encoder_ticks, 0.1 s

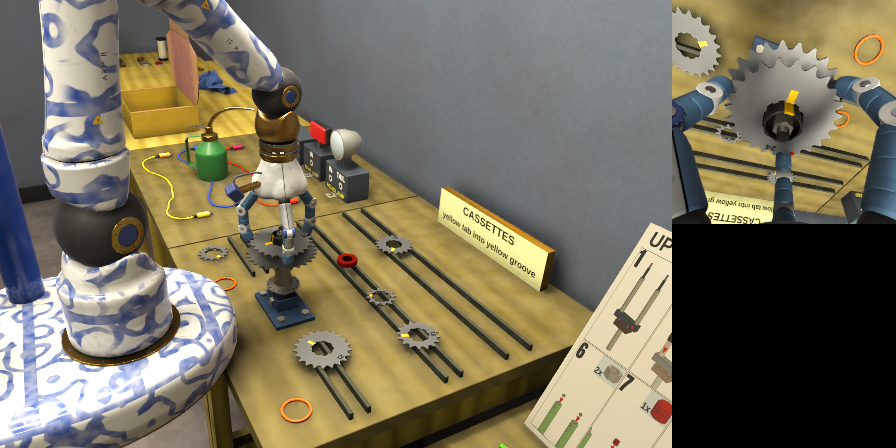R joints -29 -1 -15 137 0 44 -65, 333 69 142, 0 0 -100, 20 98 0, 98, tips 0 -58 146, 49 28 146, -50 28 146. Torso joints 580. Base. Camera 33 -703 603, 41 79 -46, 89 -46 2
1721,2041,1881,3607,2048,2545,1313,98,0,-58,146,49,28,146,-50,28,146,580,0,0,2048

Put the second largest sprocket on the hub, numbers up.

1722,2051,1881,3615,2053,2527,1309,83,0,-51,147,43,24,146,-43,24,147,580,0,0,2048
